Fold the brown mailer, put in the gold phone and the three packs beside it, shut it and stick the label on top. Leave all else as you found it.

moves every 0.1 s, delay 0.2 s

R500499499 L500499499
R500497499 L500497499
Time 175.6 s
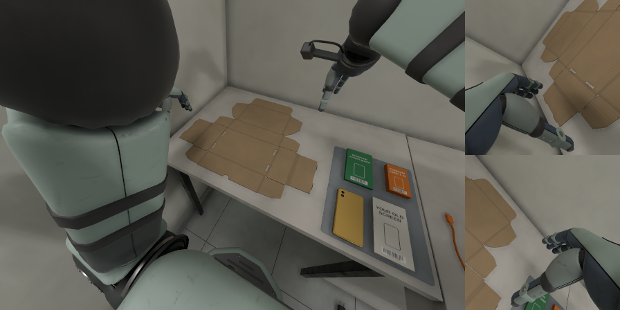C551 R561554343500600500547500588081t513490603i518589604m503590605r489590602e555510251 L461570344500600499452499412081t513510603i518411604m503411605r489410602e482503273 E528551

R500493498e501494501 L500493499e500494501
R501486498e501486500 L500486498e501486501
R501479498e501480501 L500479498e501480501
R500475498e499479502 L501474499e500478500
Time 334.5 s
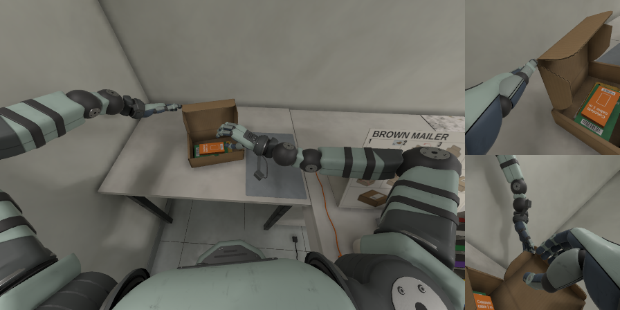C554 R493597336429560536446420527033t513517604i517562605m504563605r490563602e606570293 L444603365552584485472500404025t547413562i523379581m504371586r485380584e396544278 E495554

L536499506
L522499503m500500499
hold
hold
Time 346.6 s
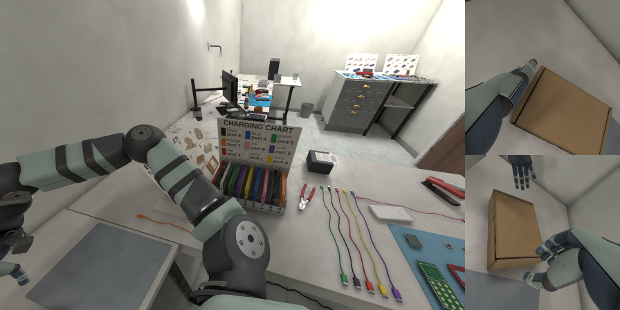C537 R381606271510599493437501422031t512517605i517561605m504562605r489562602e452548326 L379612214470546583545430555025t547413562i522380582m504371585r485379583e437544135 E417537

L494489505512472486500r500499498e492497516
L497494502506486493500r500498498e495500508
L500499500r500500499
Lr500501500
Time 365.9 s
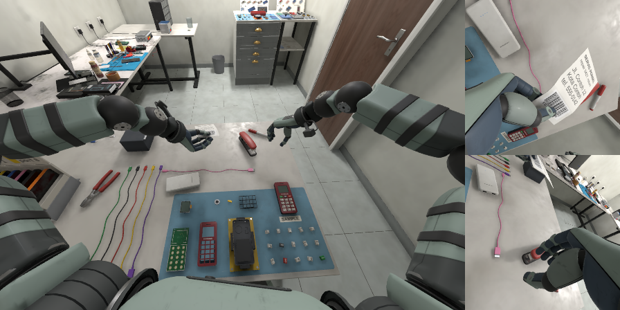C550 R541601352493599489421501561031t512517605i517561605m504562605r489562602e598543282 L481593349581526553522403514000t513467604i518458605m504458605r489462602e398541285 E506550

L519497493500513500500
L508499496
L501499498
L499499499500500499500
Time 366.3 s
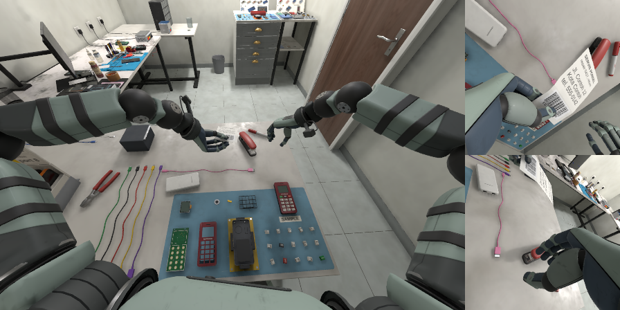C550 R541602351493599489421501561031t512517605i517561605m504562605r489562602e597543282 L495592343593526525525403507000t513467604i518458605m504458605r489462602e405539290 E506550

hold
hold
hold
hold
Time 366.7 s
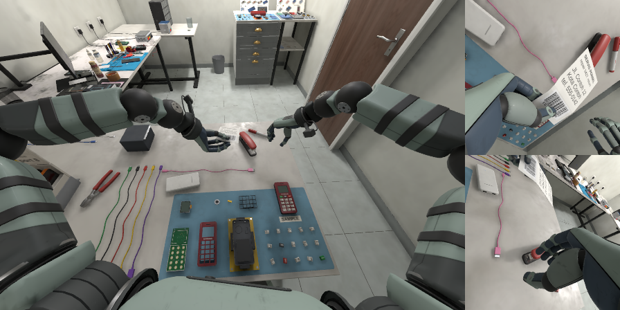C550 R541601352493599489421501561031t512517605i517561605m504562605r489562602e598543282 L495591343594525524524403506000t513467604i518458605m504458605r489462602e405539291 E506550

L499500499
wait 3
B500501502
B499503507
B498506515
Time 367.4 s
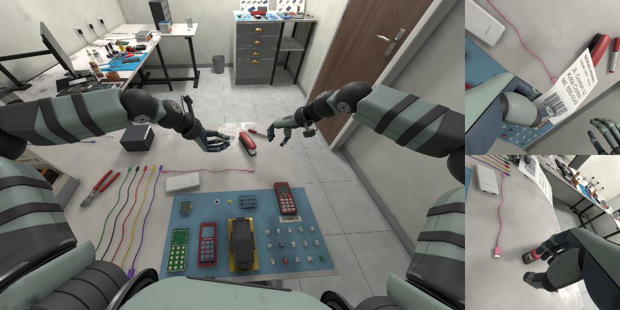C550 R541601352493599489421501561031t512517605i517561605m504562605r489562602e598543282 L495592343594525524525403507000t513467604i518458605m504458605r489462602e405539291 E506550

B496509524
B495513533
B494516541
B493519549
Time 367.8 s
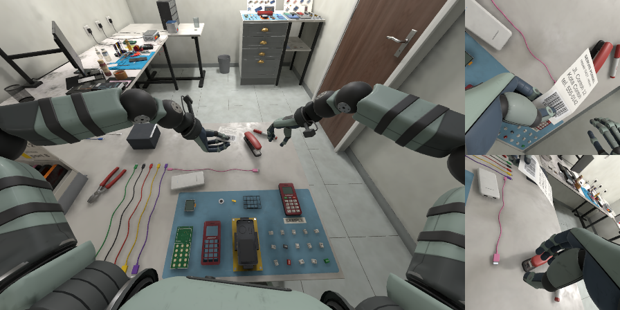C550 R541602351493599489421501561031t512517605i517561605m504562605r489562602e597543282 L495592343594526524525403507000t513467604i518458605m504458605r489462602e404539290 E506550

B491522556
B490525562
B489527568
B488528572
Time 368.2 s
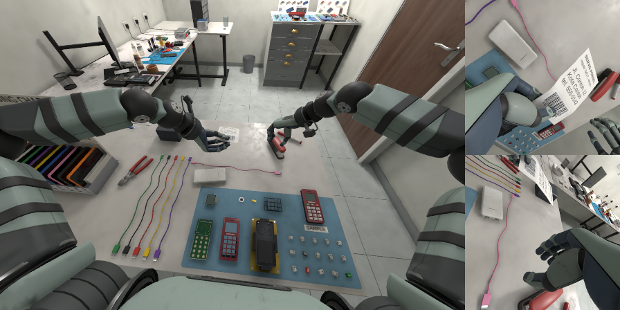C550 R541602351493599489421501561031t512517605i517561605m504562605r489562602e597543282 L495592343594526524525403507000t513467604i518458605m504458605r489462602e404539290 E506550

B487529576
B486531580
B486532583
B486532584
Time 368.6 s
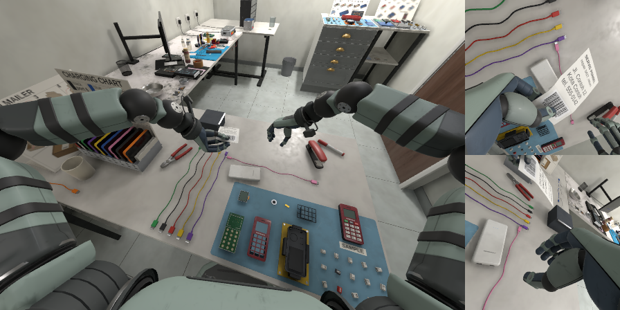C550 R541601351493599489421501561031t512517605i517561605m504562605r489562602e598543282 L495592343594525524525403507000t513467604i518458605m504458605r489462602e405539290 E506550

B486532584
B486532583
B487532581
B487531580
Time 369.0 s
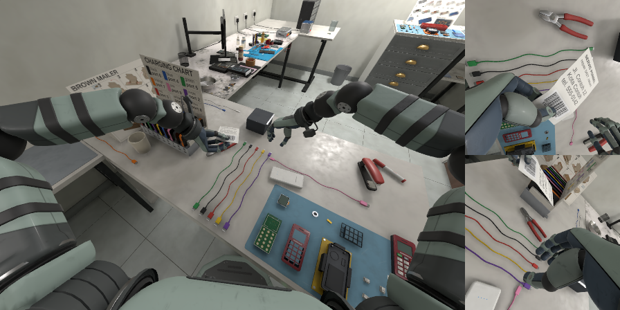C550 R541601351493599489421501561031t512517605i517561605m504562605r489562602e598543282 L495592343594525524524403507000t513467604i518458605m504458605r489462602e405539290 E506550

B487529577
B488528572
B489526567
B490524561
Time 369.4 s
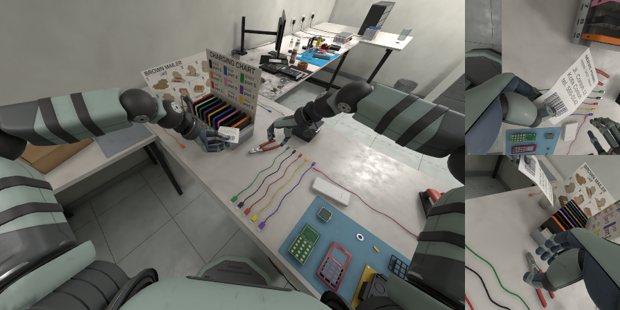C550 R541601351493599489421501561031t512517605i517561605m504562605r489562602e598543282 L495592343594525524524403507000t513467604i518458605m504458605r489462602e405539290 E506550

L501500499500500501500 B491521555
B493519548
B494516540
L502499499 B495512531
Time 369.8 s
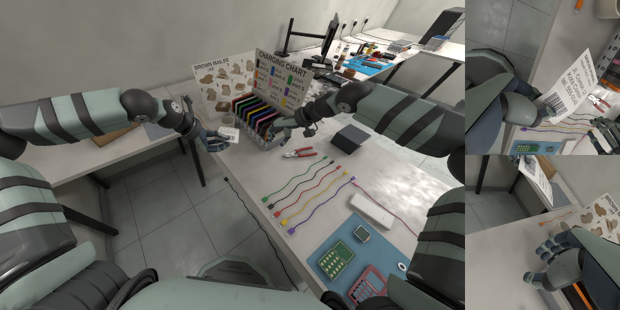C550 R541601351493599489421501561031t512517605i517561605m504562605r489562602e598543282 L495592343594526524525403507000t513467604i518458605m504458605r489462602e405539290 E506550

B497509523
B498506515
hold
B503500504
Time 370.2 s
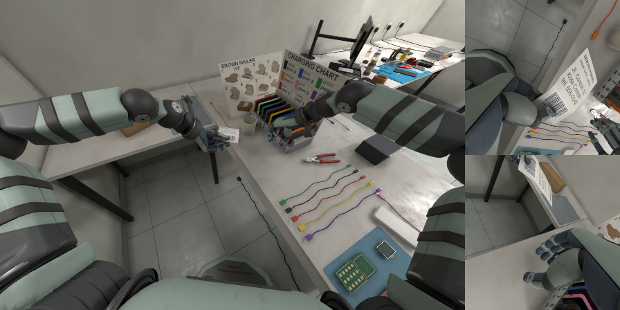C550 R541601352493599489421501561031t512517605i517561605m504562605r489562602e598543282 L495592343594526524525403507000t513467604i518458605m504458605r489462602e406539291 E506550

B508500506
B514501511
B520502516
B525502522
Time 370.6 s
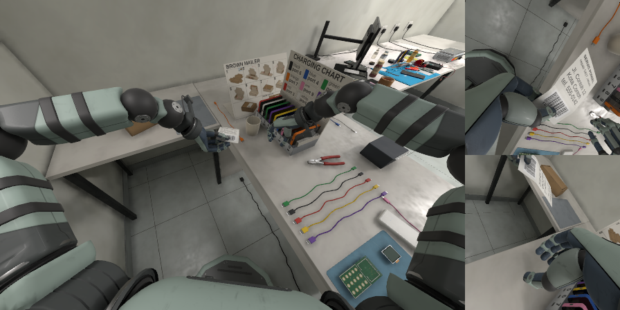C550 R541601352493599490421501561031t512517605i517561605m504562605r489562602e597543283 L495591344593526524525403506000t513467604i518458605m504458605r489462602e405539292 E506550

B530502527
B535503531
B539504534
B543504537
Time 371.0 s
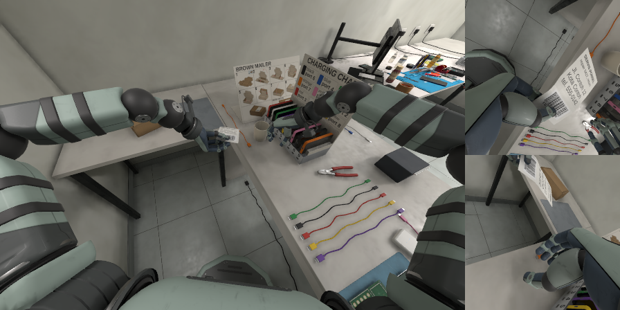C550 R541602352493599489421501561031t512517605i517561605m504562605r489562602e597543283 L495592344593526524525403507000t513467604i518458605m504458605r489462602e405539291 E506550

B548505541
B551505544
B554506547
B556506549
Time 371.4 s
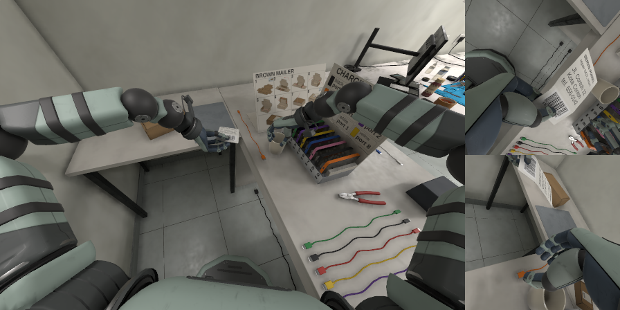C550 R541601352493599489421501561031t512517605i517561605m504562605r489562602e597543283 L495592344593526524525403507000t513467604i518458605m504458605r489462602e405539291 E506550

B557506550
B558506551
B559507552
B559507551
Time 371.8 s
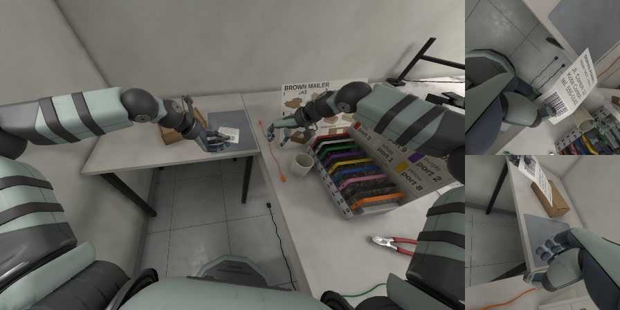C550 R541602352493599489421501561031t512517605i517561605m504562605r489562602e597543282 L495592343593526524525403507000t513467604i518458605m504458605r489462602e405539291 E506550

B558506551
B557506549
B555506548
B552505545
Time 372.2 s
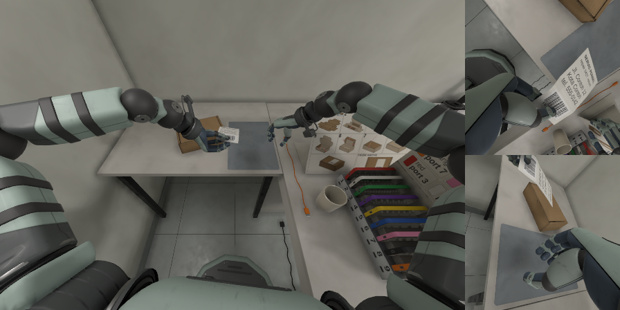C550 R541602351493599489421501561031t512517605i517561605m504562605r489562602e597543282 L495592343593526524525403507000t513467604i518458605m504458605r489462602e405539290 E506550

B549505543
B546505540
B543504537
B539503534
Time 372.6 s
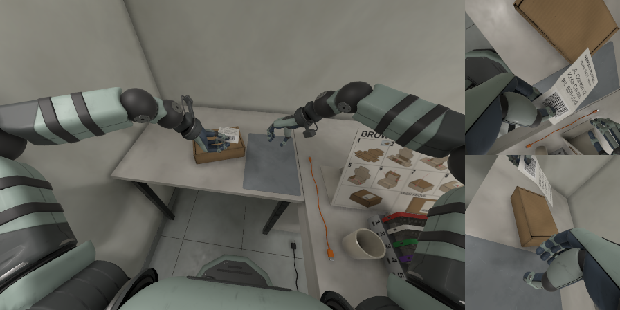C550 R541601351493599489421501561031t512517605i517561605m504562605r489562602e597543282 L495592343593526524525403507000t513467604i518458605m504458605r489462602e405539290 E506550

B534503530
B529503525
B523502520
B518501516
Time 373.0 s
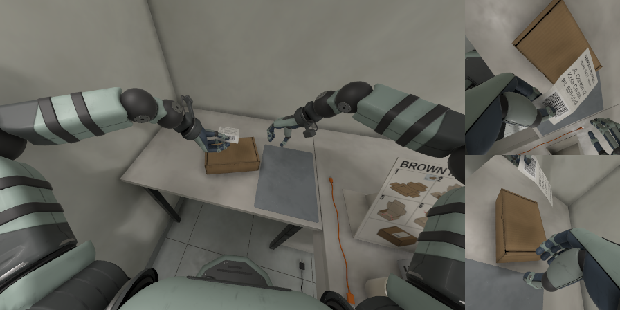C550 R541602351493599489421501561031t512517605i517561605m504562605r489562602e597543281 L495592343593526524525403507000t513467604i518458605m504458605r489462602e405539290 E506550

B513501511
B507501506
hold
hold
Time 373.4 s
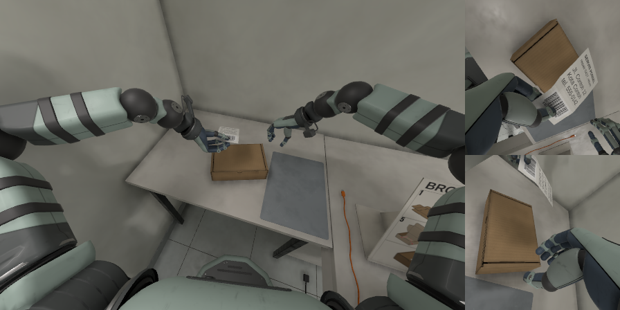C550 R541601351493599489421501561031t512517605i517561605m504562605r489562602e598543282 L495592343594526524525403507000t513467604i518458605m504458605r489462602e405539290 E506550

hold
Lt502488496
hold
hold
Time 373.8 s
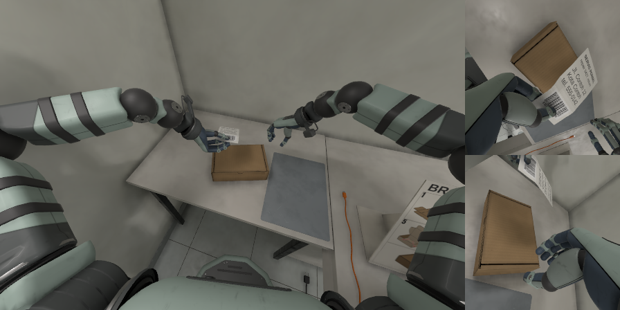C550 R541601351493599489421501561031t512517605i517561605m504562605r489562602e598543282 L495592343594526524525403506000t513467604i518458605m504458605r489462602e405539291 E506550

hold
hold
Rt504502500i500503500
Rt524512498i501517500m500510502r500504501
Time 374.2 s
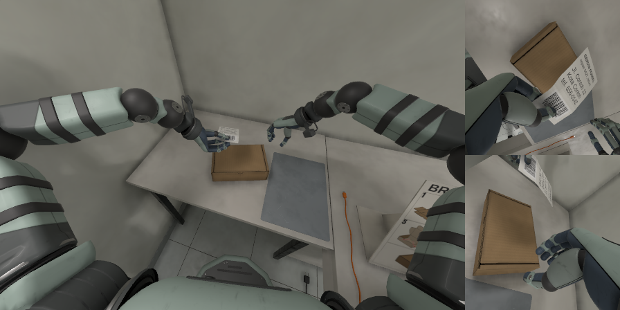C550 R541602351493599489421501561031t512517605i517561605m504562605r489562602e598543282 L495592343593526524525403507000t513467604i518459605m504458605r489462602e405539291 E506550

Rt540530488i503535494m500529502r499516502
Rt540545474i504549481m500555489r497540494
Rt518553464m500553481r496551482
Rt497543468i502520486m500535480r497541479
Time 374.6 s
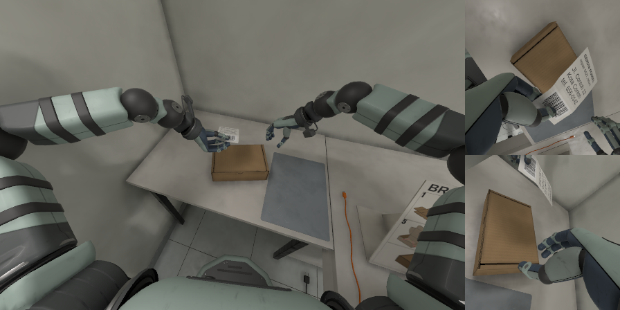C550 R541601352493599489421501561035t535528603i518579605m504573608r489568603e598543282 L495592343593526524525403507000t513467604i518459605m504458605r489462602e405539291 E506550

Rt488527480i501508493r499521485
Rt491511492i501506493m500506494r500507493
Rt494504499
R500496499t496502500 L503505499
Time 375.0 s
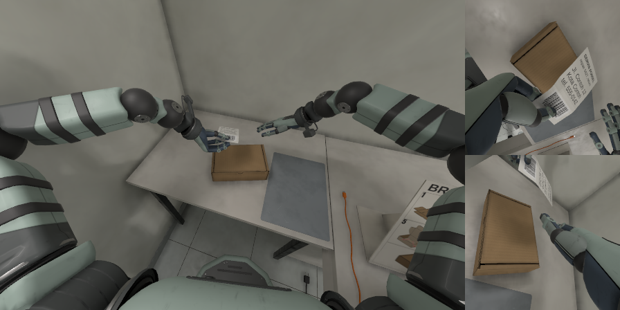C550 R541601352493599489421501561025t553583565i522616586m503626589r485620584e598543282 L495592343593526524525403507000t513467604i518459605m504458605r489462602e405539291 E506550

R500489499i500501499 L507516499500499500500
R504495497501496499500t501500500i500500501 L512528499500497500500
R510515494503489498500t501500500i500500501 L516535500500496500500
R516533492504482496500 L519538500500497500500
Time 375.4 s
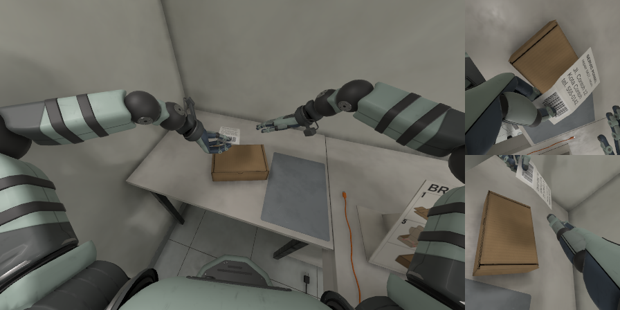C550 R541599352493599489421501561025t547587563i522620581m503629586r485622582e597542282 L496595343593526525525403507000t513467604i518459605m504458605r489462602e406540292 E506550

R520542491505478495500 L519538499500497500500
R517540498505476495500t499500500i500500499 L515532499501497500500
R509534509504475494500 L510524499
R500521520502477493500 L506515499500499500500
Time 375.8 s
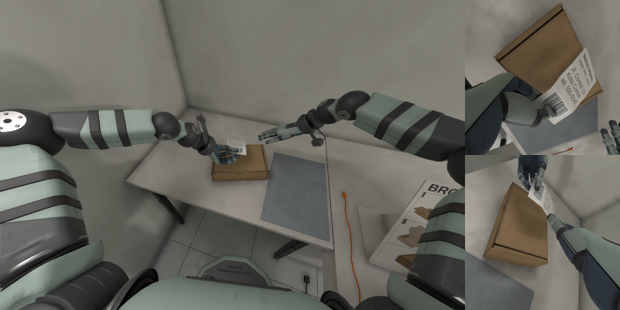C550 R547611349500600494409503541025t548587562i522620582m503629586r485622582e599545282 L504611344592526529525403508000t513467604i518459605m504458605r489462602e412545299 E506550

R493508527501481493500i500501500
R491498523500488495500i500500501
R494497511i500500501
hold
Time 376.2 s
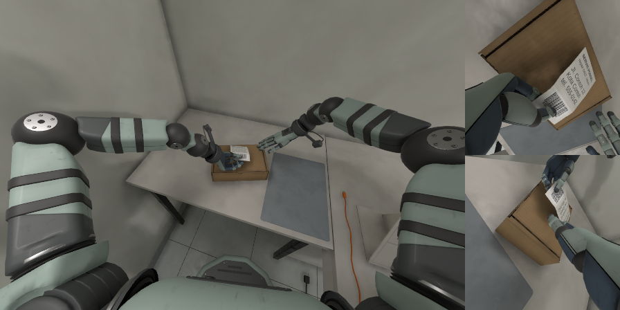C550 R549621357510600499401510510025t547587562i523621581m503629586r485622582e585548292 L507618344591526531525404509000t513467604i518459605m504458605r489462602e416549303 E506550

R501499498501500500500
Ri500501498
hold
L500503499
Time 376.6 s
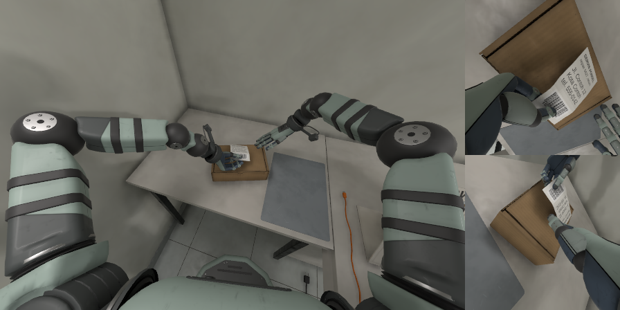C550 R548620360512599499401512505025t547587562i522621582m503629586r485622582e579548295 L507618344591526531525404508000t513467604i518459605m504458605r489462602e415549303 E506550

Ri500501499 L500509499
R493500498 L501510499494499500500
R479500498 L500508500483499499500
R465502499i500501498 L500505500476499499500
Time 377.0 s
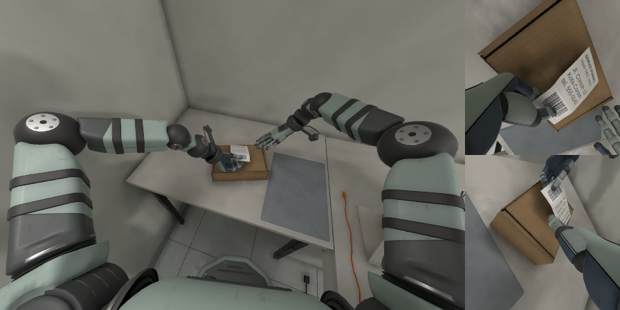C550 R548620360512599500401512505025t547587562i522620582m503629586r485622582e580548295 L507620344591526531525403509000t513467604i518459605m504458605r489462602e416550303 E506550

R458505499 L499504500474499499500
R465512499 L500503500479499500500
R482522499i500501499
R496524499 L501499499498500500500
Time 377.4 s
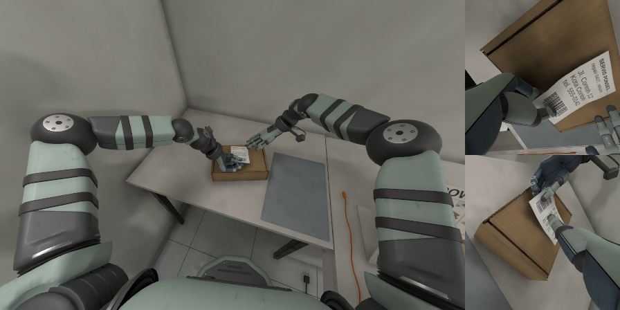C550 R535621360512599500401512505025t547587562i522620582m503629586r485622582e574549297 L507623344591533523523410538000t513467604i518459605m504458605r489462602e419552305 E506550

R501519498 L501499498
R501511498i500502498
hold
Ri500499500m499496504 L500500499
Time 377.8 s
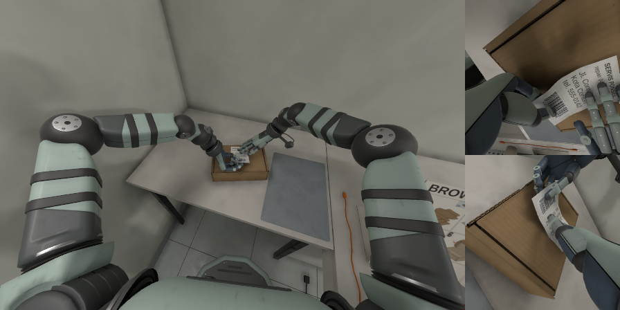C550 R530630360512599500401512505026t547587562i522621581m504631583r485622582e572554299 L507623344591536521523414546000t513467604i518459605m504458605r489462602e421552306 E506550

Rm499495505
hold
R501505498m498497504 Lt501493498i500504498m500502499
R501507498i501501499m498497504 Lt500499500i500501500m500499500
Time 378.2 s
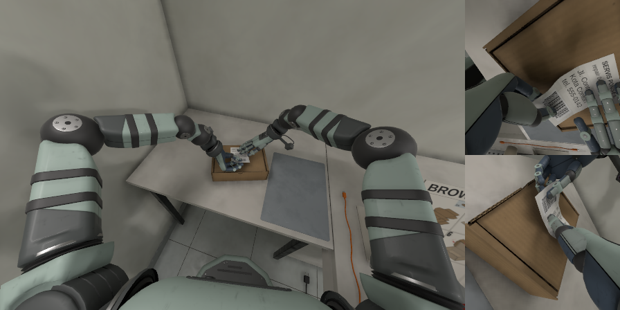C550 R530631360510600500401510505027t547587562i522620582m505632582r485622581e573555299 L507623344591535521523414546000t514467604i518459605m504459605r489462602e421553307 E506550

Ri501501498m498496505 Lt500501500i500499500r500499500
R501506498i501500499 Lm500499500
Ri501500499m498495506r499498502 L500499497t500501500m500499500r500498500
Ri501499499m498494507 L499499492t500502500i500499500r500498500
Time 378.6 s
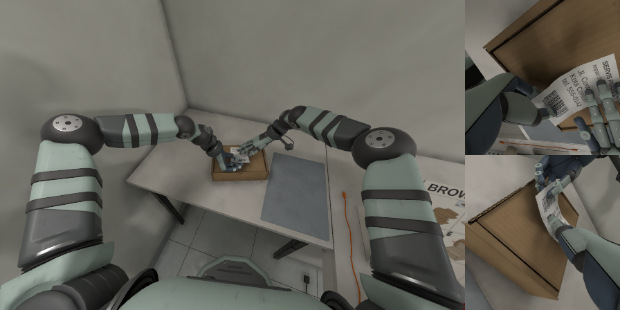C550 R530631360509600501401509505027t547587562i522621581m505632581r485623581e573555300 L507623344591536521523414545000t514468605i518457606m504457605r489462602e421553307 E506550

Ri501500498m497494507 L499498487t500505500i500495500m500495500r500494500
Ri500499499m497494508 L499497483t499507500i500487500m500490500r500488501
Ri500500497m495493509 L499497482t499504500i500487500m500490500r500491500
Ri499500497m494491510 L499497483i499493499m499492499r500493500
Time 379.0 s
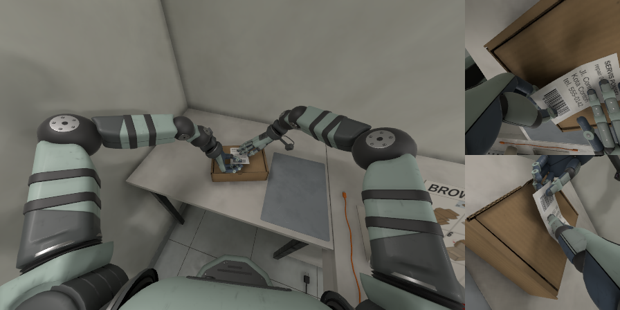C550 R530631360508600501400508504027t547587562i524621581m506632581r486622581e573555299 L507623342591536521523414545003t514470605i518455606m504455606r489459602e420552306 E506550

Ri499502495m494491511r499498503 L499497490t499499500i499501500m499499500
Ri499500500m494490511 L500499495m500502500r500498500
Ri499499502m494489512 Li500503500m500503500
Ri500498504r499497503
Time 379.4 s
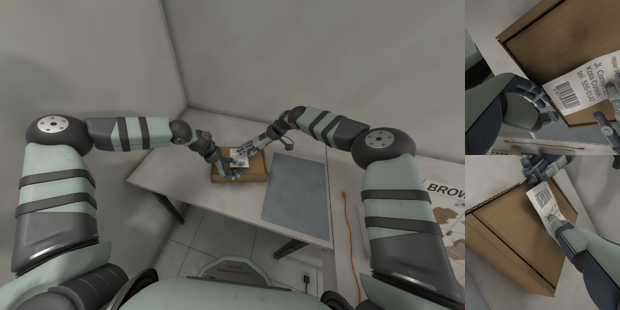C550 R530631360509600501400509504027t547587562i523621578m506632581r485622581e573555300 L507622336591535521523414545017t513474605i517445605m503445605r489449602e417552305 E506550

Ri500498503m494488512r499496504
Ri500499502m493488513r499497503
Ri500501500m493487513r499498501
Ri500501500m493486514 L501500501
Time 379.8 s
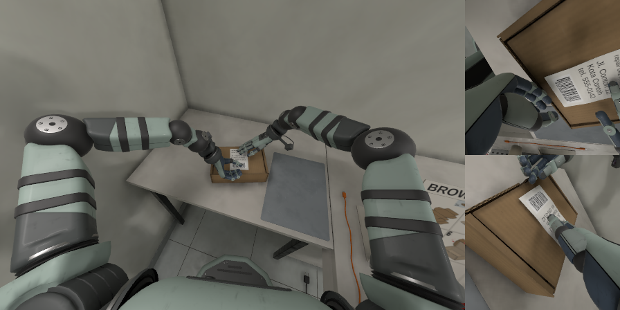C550 R530631360508600501400508504026t547587562i523620581m505632582r485621582e573555300 L507622336591535521523414545013t512473605i517448605m503448605r489448602e417552305 E506550

Rm493485514
Ri500500499m494485514r500497503
Rm494484514r500498502
hold
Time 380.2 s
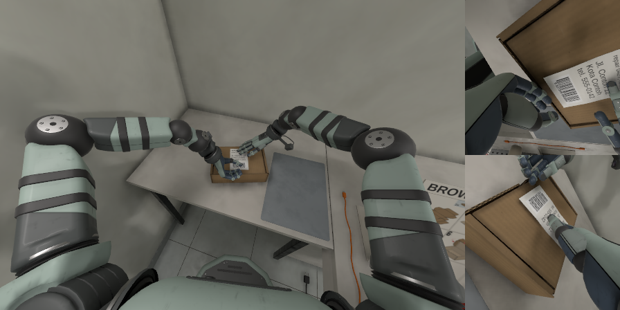C550 R530631360508600501400508503026t547587562i523621581m504631583r484620582e573555300 L507622336591535521523414545013t512473605i517448605m503448605r489448602e417552305 E506550

R504506500i500501499m493484514r501498502 L501500498
R505499500r501499502 L500499485
R505493500i500502497m493484514e494498501 L500499474501499501500
R504494502i500502497m495484514r500501500 L501505475508491505500
R502500503m497487510r500502498 L502512483515482509500e510495503
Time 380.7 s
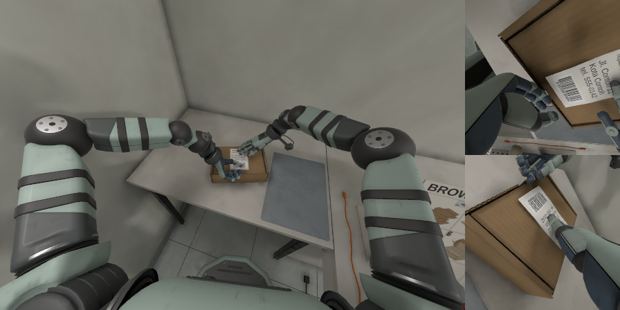C550 R530630360508600501400508503025t547587562i523620582m502629585r485619584e573555300 L507622334591536520523414546013t512473605i517448605m503448605r489448602e416551304 E506550

R503509502i500501498 L503517490519477512500e528494511
R503517501m498492506 L504520496519478511500
R504517500m498492507r500501499 L504520505514484508500
R502515498i500502498m499492507 L502519513508490504500
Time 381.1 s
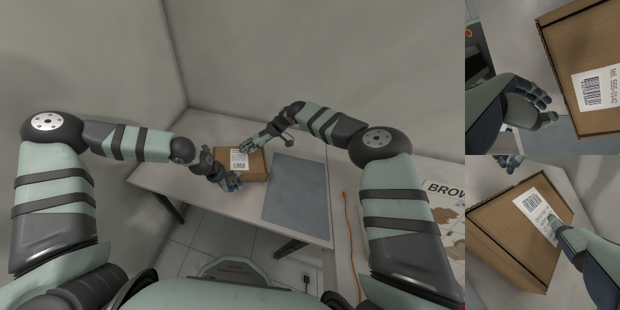C550 R530628362510600501401510504021t547587562i522620582m500622592r485621583e572555300 L507627327580539546525410535013t512473605i517448605m503448605r489448602e420549305 E506550

R500512491i500502497m499491508 L499512512504495502500
R499510482m499492508 L498505505
R499509476i500502497m500491510
R499509474i500502498m504491510 Lt503500500
